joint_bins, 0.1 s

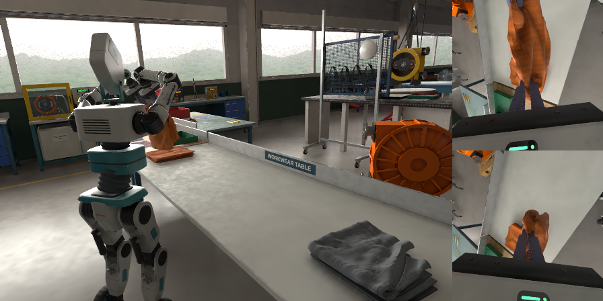R joints 127 0 -91 72 -82 102 1, 502 13 1232, 43 -17 -89, -82 33 -46, 7. L joints 109 37 -71 83 90 -97 -64, 572 182 1230, 42 -16 -89, -83 33 -45, 12. Torso joints 389. Base. Camera -1105 -1083 1417, 90 36 -25, 36 -93 -5

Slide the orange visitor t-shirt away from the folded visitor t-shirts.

128 128 128 129 128 128 128 9 128 128 128 129 128 128 128 14 128 128 128 124
